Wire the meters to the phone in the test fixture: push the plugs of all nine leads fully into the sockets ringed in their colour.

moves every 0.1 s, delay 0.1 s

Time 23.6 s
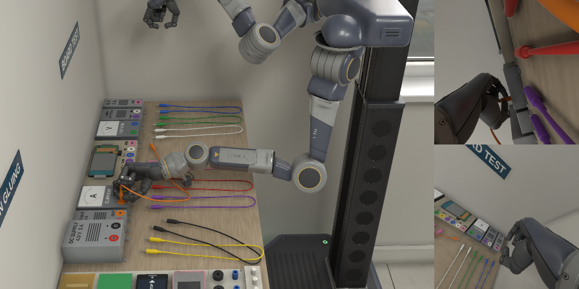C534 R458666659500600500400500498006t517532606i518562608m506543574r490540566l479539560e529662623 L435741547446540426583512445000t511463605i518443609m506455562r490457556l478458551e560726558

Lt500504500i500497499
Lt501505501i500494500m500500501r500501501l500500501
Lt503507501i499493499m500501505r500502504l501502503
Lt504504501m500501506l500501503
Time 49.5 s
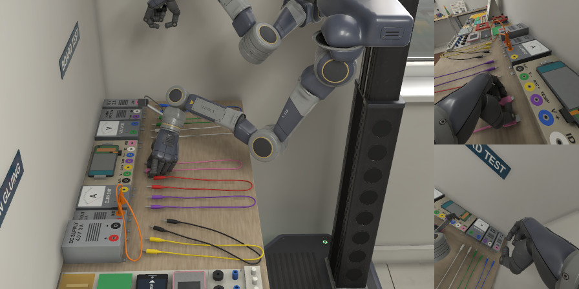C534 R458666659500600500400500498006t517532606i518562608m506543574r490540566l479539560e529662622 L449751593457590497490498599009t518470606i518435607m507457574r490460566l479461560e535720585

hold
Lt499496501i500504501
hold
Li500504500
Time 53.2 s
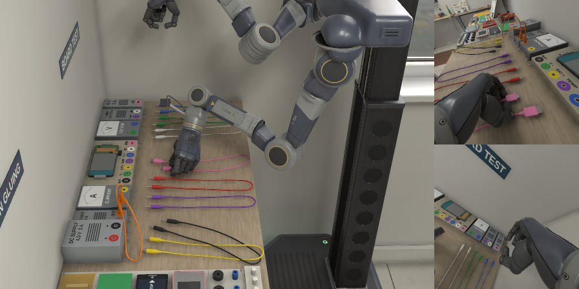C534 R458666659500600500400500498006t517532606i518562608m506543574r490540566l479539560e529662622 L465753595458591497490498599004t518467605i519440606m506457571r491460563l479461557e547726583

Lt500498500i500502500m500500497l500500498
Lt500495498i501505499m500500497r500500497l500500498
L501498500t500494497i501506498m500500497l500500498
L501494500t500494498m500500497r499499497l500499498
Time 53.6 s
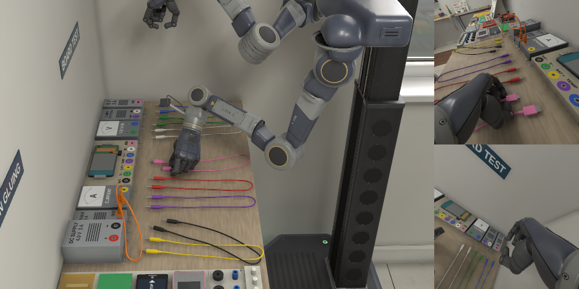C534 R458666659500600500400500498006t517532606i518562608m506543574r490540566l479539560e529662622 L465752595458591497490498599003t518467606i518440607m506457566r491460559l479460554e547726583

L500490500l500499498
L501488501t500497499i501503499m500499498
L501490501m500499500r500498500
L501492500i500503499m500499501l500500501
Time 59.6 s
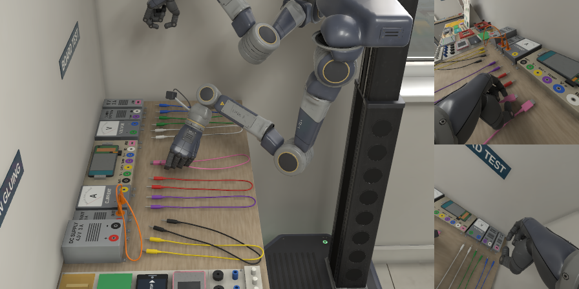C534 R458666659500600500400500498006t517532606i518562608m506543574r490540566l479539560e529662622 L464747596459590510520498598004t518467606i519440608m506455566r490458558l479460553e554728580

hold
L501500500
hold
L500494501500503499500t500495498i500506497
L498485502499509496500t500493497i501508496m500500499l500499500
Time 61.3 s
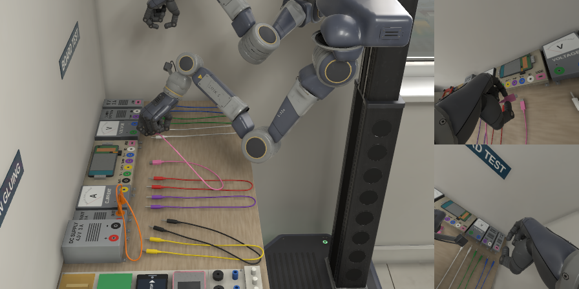C534 R458666659500600500400500498006t517532606i518562608m506543574r490540566l479539560e529662622 L453727606504599490594500535004t518467606i519440608m506455563r490457556l478459551e529716578

L493498512488523497500
L493498512488523499500
L494499512487524500500e494495494
L494498511487524501500
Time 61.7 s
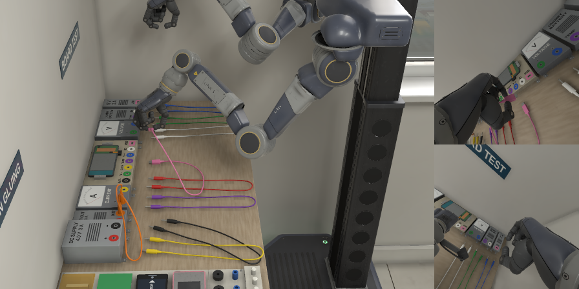C534 R458666659500600500400500498006t517532606i518562608m506543574r490540566l479539560e529662622 L450726611500595470600500500004t518467606i519440608m506455563r490457556l478459551e525713577

L494498511488523502500l500499499
L494499511488523503500
L495499511488524504500t501490496i502510495
L496499510489524505500t500491496i501509495r500500499
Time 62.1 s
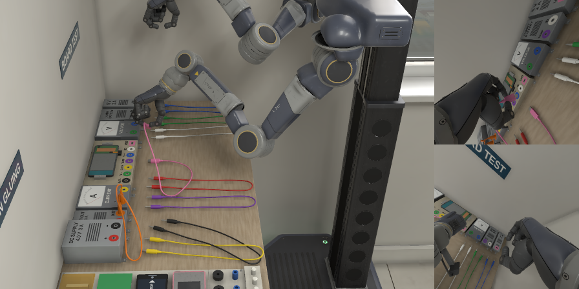C534 R458666659500600500400500498006t517532606i518562608m506543574r490540566l479539560e529662622 L446726614485589457595501469004t518467606i519440608m506455563r490457556l478458551e525712575

L495499510489523506500t500490495i501510494
L495499509489523508500t501488494i502512493
L495499509491524509500t501487493i503513492
L496500509492524510500t501485492i502515491
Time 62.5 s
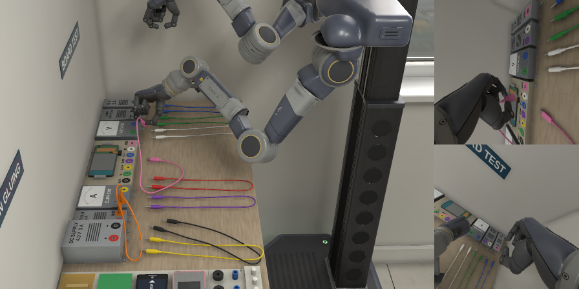C534 R458666659500600500400500498006t517532606i518562608m506543574r490540566l479539560e529662622 L443725618460578452578502438004t518467606i520441608m506455563r490457555l478458550e527714571

L495501508493523511500t501487494i500513492e512505482
L495502507493523511500t502485493i499515491
L494503505493524511500t503484491i500516489
L493506504494524511500t503482490
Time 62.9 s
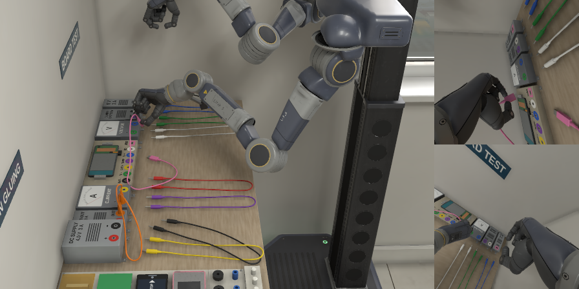C534 R458666659500600500400500498006t517532606i518562608m506543574r490540566l479539560e529662622 L439725622433565463551504414004t518467607i518441608m506455563r490457555l478458550e532716563

L491509502495524512500t501482490
L491512501496524512500
L491512499497521511500
L492510498498517509500
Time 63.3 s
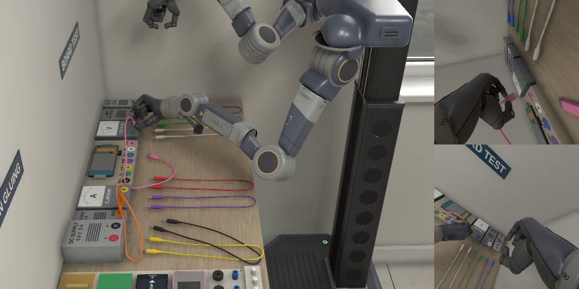C534 R458666659500600500400500498006t517532606i518562608m506543574r490540566l479539560e529662622 L435730624414550487517503402004t519467607i518441608m506455563r490457555l478458550e537715553

L494507497499512507500t500484491i503515491
L497504498500506504500t501483490
L500501500500503501500t500487493i502512493m500499499
Lt500492496i500508496r500499500
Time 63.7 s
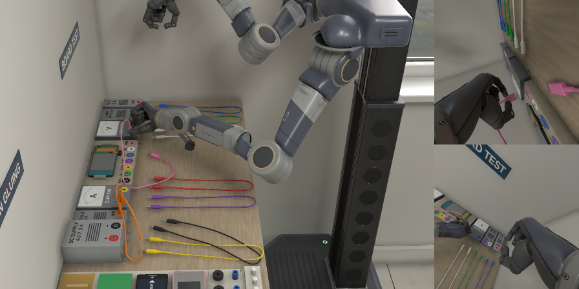C534 R458666659500600500400500498006t517532606i518562608m506543574r490540566l479539560e529662622 L432732623409542499502503400004t519467607i519441608m506455563r490457555l478458550e533707543

L501499501500500500500
hold
hold
hold
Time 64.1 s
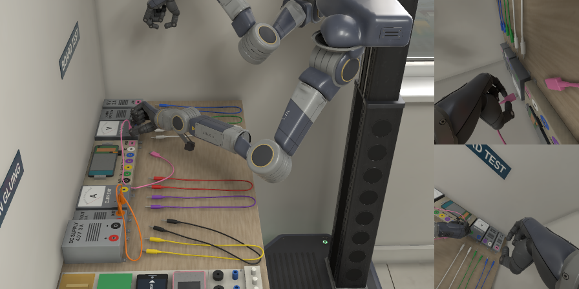C534 R458666659500600500400500498006t517532606i518562608m506543574r490540566l479539560e529662622 L432732623409542500502503400005t519467607i518441608m506454562r490456556l478458550e532706542

hold
hold
hold
L502507502495503500500
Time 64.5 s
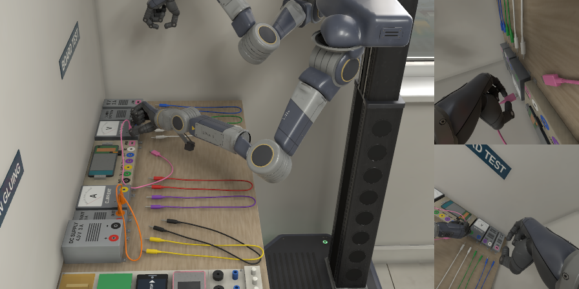C534 R458666659500600500400500498006t517532606i518562608m506543574r490540566l479539560e529662622 L432732623409542500502503400005t519467607i518441608m506454562r490456556l478458550e532706542

L502513502491505501500
L501512502492504501500
L502508502495503501500
L502505501
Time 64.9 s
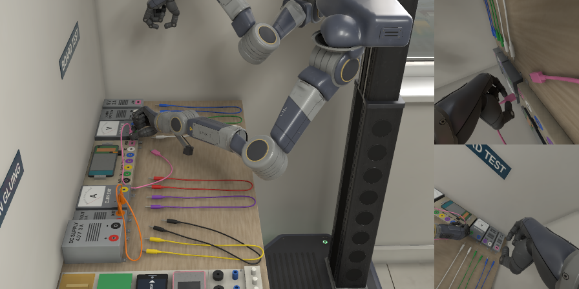C534 R458666659500600500400500498006t517532606i518562608m506543574r490540566l479539560e529662622 L432737624409541501496492400005t519467607i518441608m506454562r490456556l478458550e528702541

L501504501499500500500
L501503504500497500500
L500501504500495500500
L501501502500499500500
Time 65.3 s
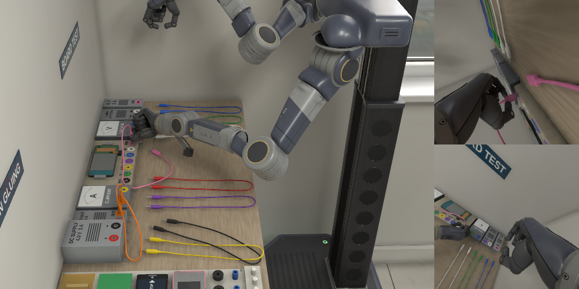C534 R458666659500600500400500498006t517532606i518562608m506543574r490540566l479539560e529662622 L432739624409541498498492400005t519467607i518441608m506454562r490456556l478458550e529704543

L501500500500504500500
L502500497500507500500
L502500496500507500500
L502500497
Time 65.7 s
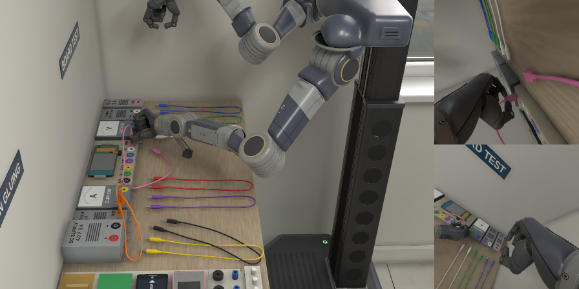C534 R458666659500600500400500498006t517532606i518562608m506543574r490540566l479539560e529662622 L432739624409541505491492401005t519467607i518441609m506454562r490456556l478458550e525696539

L502500501500500500500t500490495i502510494m500500501
L502500506500494500500t500488494i502512493
L501500506499490500500t501486493i503513492
L500500501t501488494i503511493
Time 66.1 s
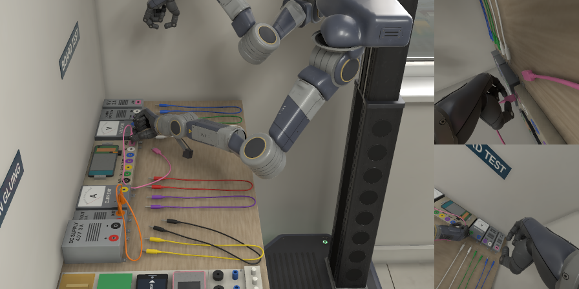C534 R458666659500600500400500498006t517532606i518562608m506543574r490540566l479539560e529662622 L433739624409541500496492400005t517467607i518441608m506454563r490456556l478458550e528701541

L500501497500500500500t502486493i503513492
L500502497500504500500t502485492i500515491
L500502499500504500500t503484491i498516490
L501502500500498500500t504483490i497516489
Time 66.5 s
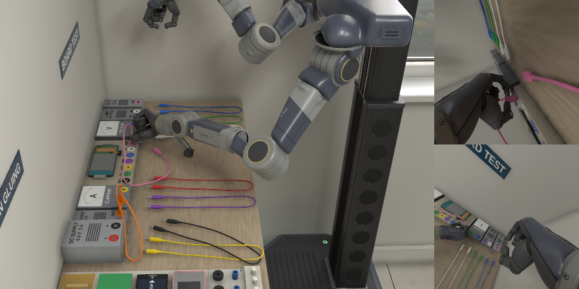C534 R458666659500600500400500498006t517532606i518562608m506543574r490540566l479539560e529662622 L432739624409541500496491400004t516466607i522441609m506454563r490456556l478458550e530704543

L501502501500492500500
L502503500
L501504499499500500500e502502502
Le497496497
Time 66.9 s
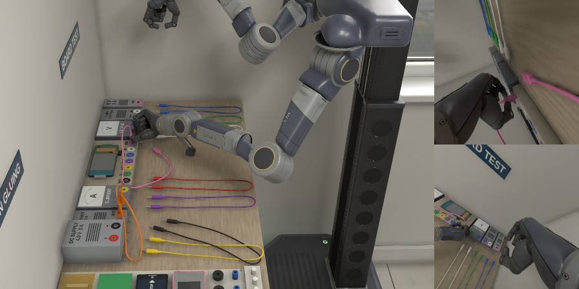C534 R458666659500600500400500498006t517532606i518562608m506543574r490540566l479539560e529662622 L432740623409541495502492400004t518467607i518441609m506454563r490456556l478458550e534710547

hold
hold
L501504499
L501504499500500499500t503480487i504519487
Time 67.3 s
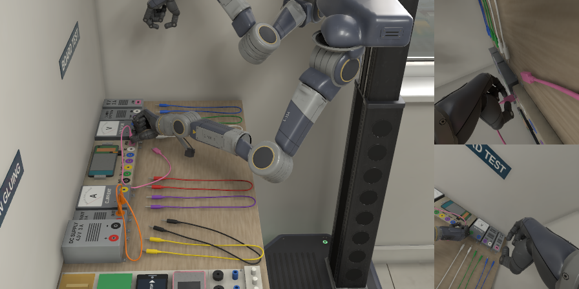C534 R458666659500600500400500498006t517532606i518562608m506543574r490540566l479539560e529662623 L432740623409540496501491400004t518467607i518441609m506454563r490456556l478458550e533709546

L501503500502501498500t504476484i505522484
L501502501503501498500
L501502501503501498500
L501502501503501498500i505522483
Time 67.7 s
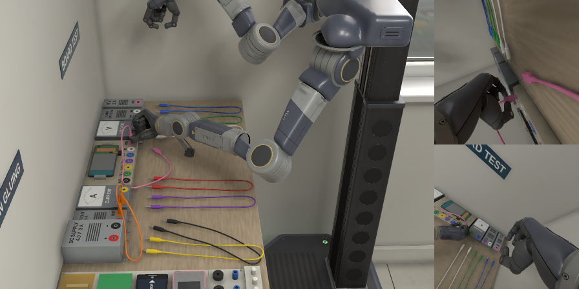C534 R458666659500600500400500498006t517532606i518562608m506543574r490540566l479539560e529662622 L432740624410543499499495400004t517467607i518441609m506454563r490456556l478458550e531707544

L501503502502496499500
L501504502500491500500
L502505502500491500500
L502505500500493500500
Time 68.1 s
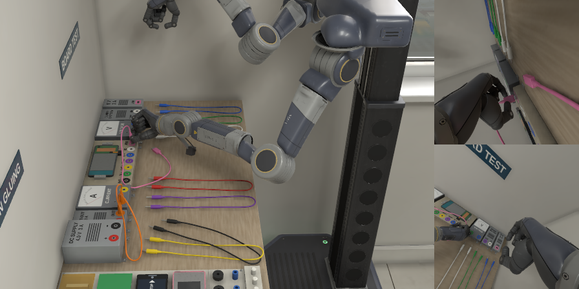C534 R458666659500600500400500498006t517532606i518562608m506543574r490540566l479539560e529662622 L432740624410543493507497400004t517467607i518441609m506454563r490456556l478458550e535712549

L502505500499500500500
L501505501499508499500
L500504500500511499500
L501505500500511499500
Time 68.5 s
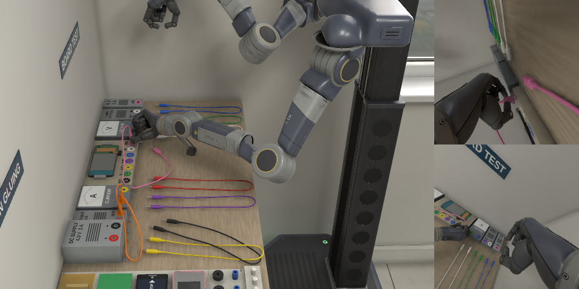C534 R458666659500600500400500498006t517532606i518562608m506543574r490540566l479539560e529662622 L432740624410543496503496400004t516467607i518441609m506454563r490456556l478458550e535713549

L501505499
L501505500500500500500
L501505503500495500500
L502506501500492499500
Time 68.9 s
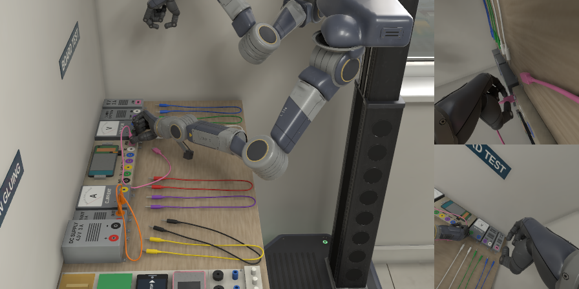C534 R458666659500600500400500498006t517532606i518562608m506543574r490540566l479539560e529662622 L432740624409542501497497400004t516467607i518441609m506454563r490456556l478458550e529703542

L502508500500493499500
L501510500499495499500
L501511502499501499500
L501511501500506500500e488485487
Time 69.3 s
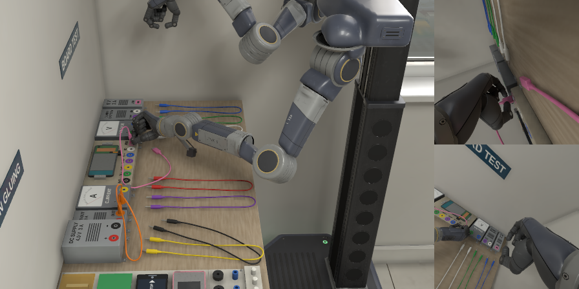C534 R458666659500600500400500498006t517532606i518562608m506543574r490540566l479539560e529662623 L432742624410543494505496400004t516467607i518441608m506454563r490456556l478458550e536714550

L500509499e490486489
L499506499e494493496
L500501501499501499500e494493496
L500497501499502499500e492491494
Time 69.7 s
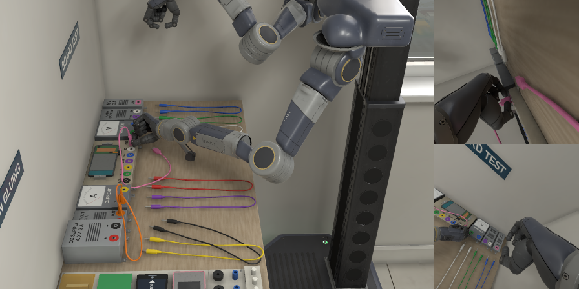C534 R458666659500600500400500498006t517532606i518562608m506543574r490540566l479539560e529662623 L433743624410543499500497400004t517467607i518441608m506454563r490456556l478458550e533709545

L499496501
L500497502
hold
Lt503475483i505521485
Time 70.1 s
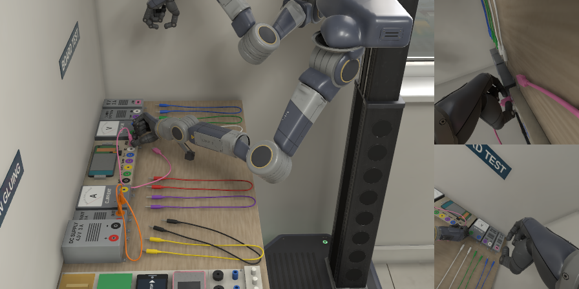C534 R458666659500600500400500498006t517532606i518562608m506543574r490540566l479539560e529662623 L433742623410544500499496400004t520467607i518441608m506454563r490456556l478458550e532708544

R501500502 Lt502476485
Lt501487493i502511494
L500500503t499500500i500499500
L500501503t499502500i500498500
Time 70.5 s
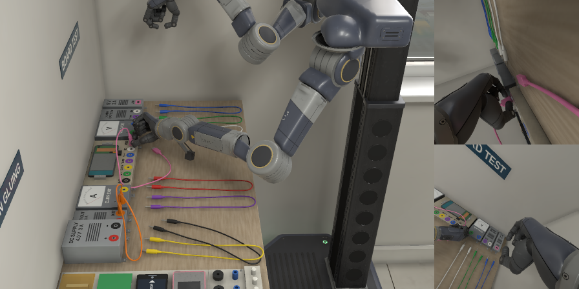C534 R458666659500600500400500498006t517532606i518562608m506543574r490540566l479539560e529662623 L433742623410544500499496400005t520468607i518442608m506454563r490456556l478458550e532708544

Lt500503500i500497500
L500498502t500504500i499495500
L500495501t499505500i499493500m500501503r500502502l500501501
L501492501t498503500m500502507r500501504l501502505
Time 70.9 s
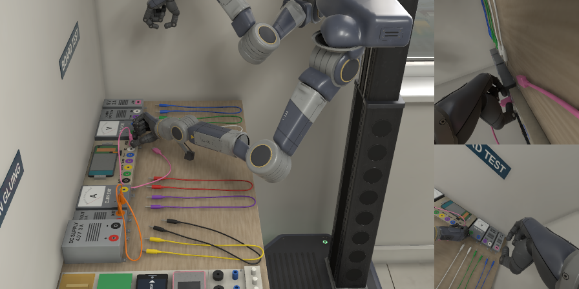C534 R458666659500600500400500498006t517532606i518562608m506543574r490540566l479539560e529662623 L432742624410544500498496400010t520471607i518437608m506455563r490457556l478458550e532708545

L501492501t498500499i500498500m500502507r500501504l501503505
L502494501m500500506r500503505l501501504
L502495501i500501500m500500504r500503504l500500503
Lm500500503r500502503l500500503
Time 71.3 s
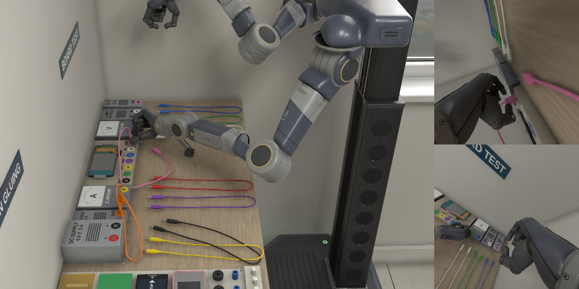C534 R458666659500600500400500498006t517532606i518562608m506543574r490540566l479539560e529662622 L432739624410544500498496400012t518473606i518434608m506456572r490460562l478460556e532707544

Lt500499500r500500502
Lr500500502
Lm500500501l501500501
Lr500499501
L499498500r500499501
L497497499
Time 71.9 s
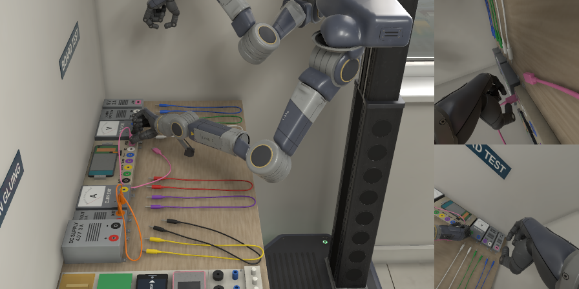C534 R458666659500600500400500498006t517532606i518562608m506543574r490540566l479539560e529662622 L432739624410543500498496400011t518472606i517434608m506457574r490461565l479461559e532707544

L497497499
hold
hold
hold
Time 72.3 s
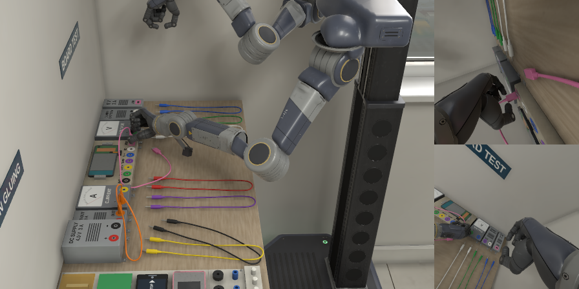C534 R458666659500600500400500498006t517532606i518562608m506543574r490540566l479539560e529662622 L431738623410544500498496400011t518471606i517434608m506457574r490460566l479460559e530706544

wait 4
Lt500495500i501505500
hold
Li501505500
Lt499501500i500505500
Lt500503500i500501500
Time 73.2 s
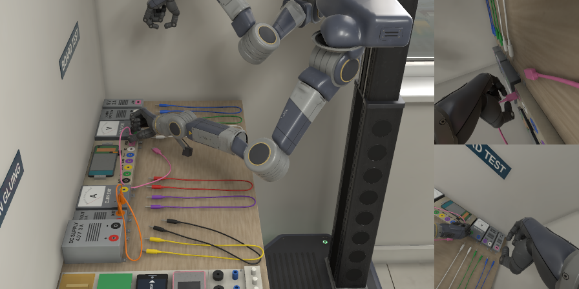C534 R458666659500600500400500498006t517532606i518562608m506543574r490540566l479539560e529662622 L431738623410543500498496400005t518468606i518439608m506457574r490460566l479460559e530706544

Lt500499498i500502498m500500498r500500499l500500499
L501500501t501496498i501503497m500500497r500500497l500500497
Lm500500497
Lt500496499i500504499m500500497r500500497l501500498
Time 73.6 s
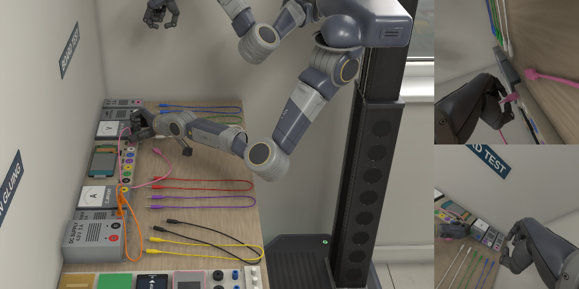C534 R458666659500600500400500498006t517532606i518562608m506543574r490540566l479539560e529662622 L431739623410543500498496400004t518468605i518441607m507457572r490460564l479460558e530706544

Lm500500497r500500497l501499498
Li501505499m500500497l501499498
L501500502t501494497i501507496m500500497r500500497l500500498
L501501503498500501500t502487493i503514492m500500497r500499498l500500498
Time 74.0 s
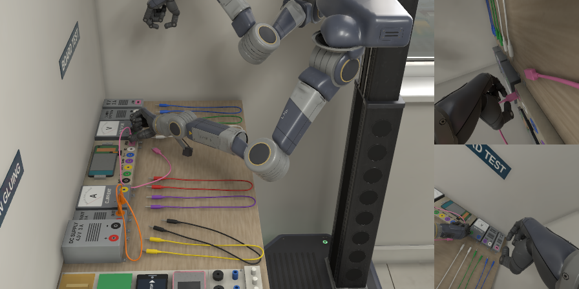C534 R458666659500600500400500498006t517532606i518562608m506543574r490540566l479539560e529662622 L431738623410543500498496400003t517467606i518441608m507457569r490460561l479460555e530706544

L502503503497499502500t503479487i505521486
L502508503499495501500t504478486i505521485m500499498r500499498l500499498
L502514502500493500500t504476485i505523484m500499498
L502519501499498499500m500499498r499499498
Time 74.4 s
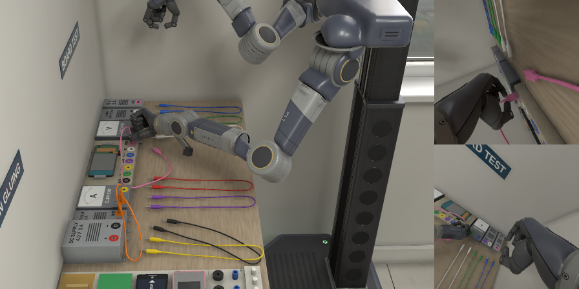C534 R458666659500600500400500498006t517532606i518562608m506543574r490540566l479539560e529662622 L431739624409541495503495400003t516467606i518441608m507456565r490459558l479459552e535713550

L502522501499504499500m500499498l500499499
L501522500499504498500r500499499
L501515501
L502502502499502498500
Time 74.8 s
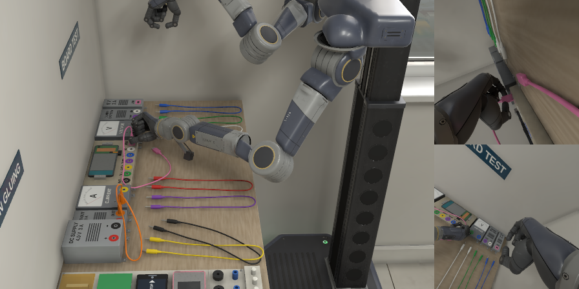C534 R459666659500600500400500498006t517532606i518562608m506543574r490540566l479539560e529662623 L431742624409541497501495400002t513465605i518442607m507455563r490458557l478458551e532710547

L502495502
L502495502
hold
hold
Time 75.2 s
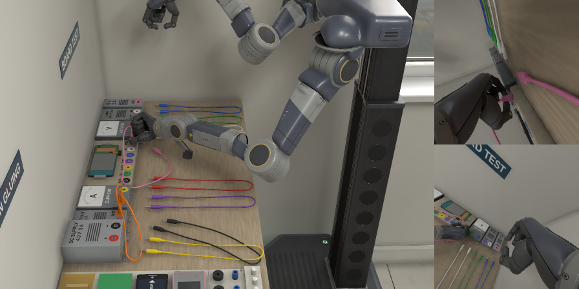C534 R458667659500600500400500498006t517532606i518562608m506543574r490540566l479539560e529662623 L431742624410543499499494400002t515466606i519442607m507455563r490458556l478458551e531707545

hold
L502499502t503484491i503516490r500499500
L503500502t501495498i501505498r500499500
L509496502t500501500i500499500r500501500
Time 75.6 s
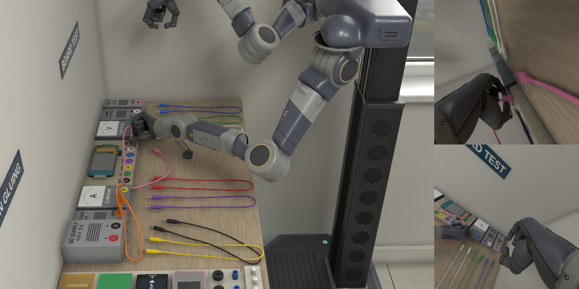C534 R458666659500600500400500498006t517532606i518562608m506543574r490540566l479539560e529662622 L431742624409542499499494400002t515466606i519442608m507455563r490458556l478458551e531708545

L514491502t501503500i500499499r500501500
L515482502t500503499i499498499
L513477501t500504499i500495499m500500501
L509482501t501505500i499493500m500501505r500502503l500500503
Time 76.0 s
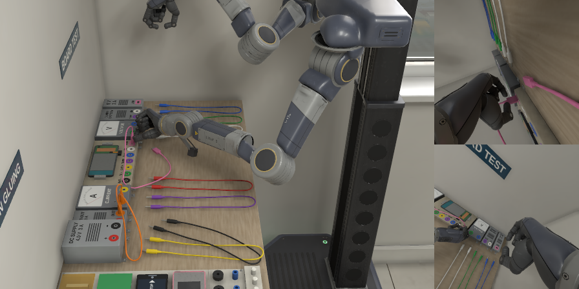C534 R458666659500600500400500498006t517532606i518562608m506543574r490540566l479539560e529662622 L436736624409542499499494400007t515469606i518439608m507455563r490458556l478458551e536711544

L505490500m500501506r500501506l501502505
L502495500i499497500m500500506l501503504
Lm500500506r500500503l500502504
Lt501500500m500501505r500500502l500501504
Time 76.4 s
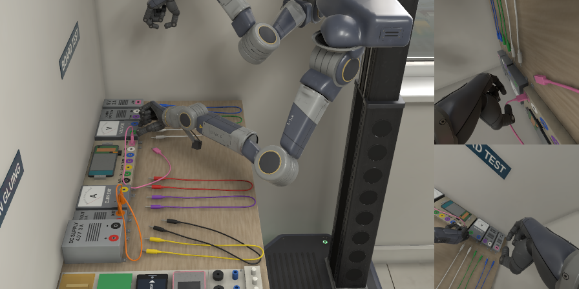C534 R458666659500600500400500498006t517532606i518562608m506543574r490540566l479539560e529662623 L438733624409542499499494400014t516474606i517433608m507456569r491460562l479460555e537711544

Lr500500502l500500502
L500500501r500500502l500500502
L497504501r499500502
L493507501
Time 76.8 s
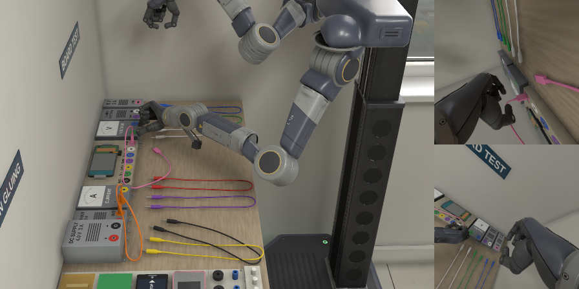C534 R458666659500600500400500498006t517532606i518562608m506543574r490540566l479539560e529662622 L438733624409542499499494400014t517474606i517433607m507457574r491460564l478461559e537711544

L492509502r500500501
L492508501
L492508501
L492508501
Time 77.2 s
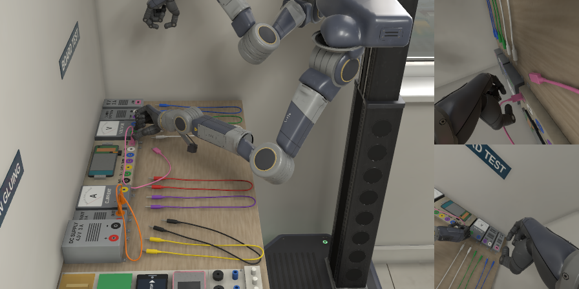C534 R458666659500600500400500498006t517532606i518562608m506543574r490540566l479539560e529662622 L433737624409542499499494400014t517474606i517433607m507457574r490460566l478461560e533709545

hold
L500501501
hold
hold
Lt500495500i500505500
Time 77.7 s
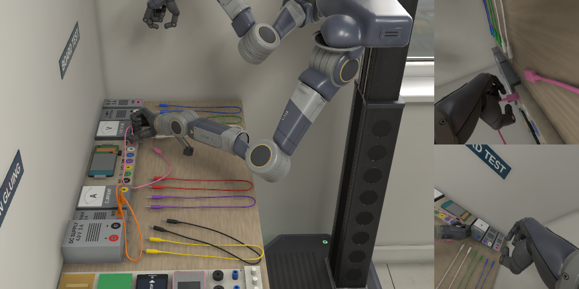C534 R458666659500600500400500498006t517532606i518562608m506543574r490540566l479539560e529662622 L432739624409542499499494400014t517474606i517433607m507457574r490460566l478461560e532708545

hold
Li500505500
Li500505500
Lt500499500i500505500
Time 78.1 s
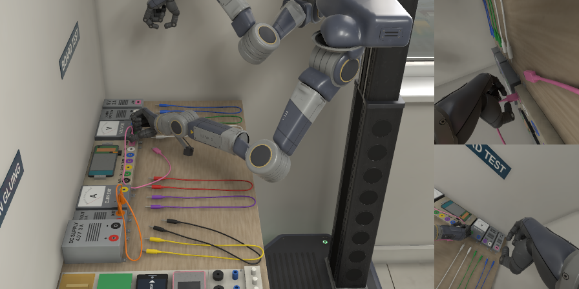C534 R458666659500600500400500498006t517532606i518562608m506543574r490540566l479539560e529662622 L432739624409542499499494400006t517469606i518439608m507457574r490460566l478461560e532708545

Lt501498500i501505500
Lt500501500i500501500
Lt500498499i500502499m500500499r500500499l501500499
Lt500497498i500503498m500500497r500500497l501500497
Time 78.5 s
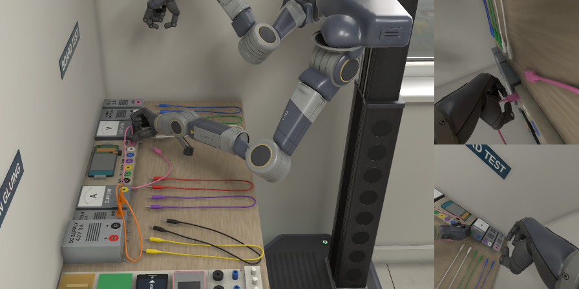C534 R458666659500600500400500498006t517532606i518562608m506543574r490540566l479539560e529662622 L432739624409542499499494400005t517469606i518441608m507457574r490460565l479461560e532708545

Li501503498
Lt501496499i501505498m500500497r500500497l501500497
L501499501m500500497r500500497
Lm500500497r500500497l500500498
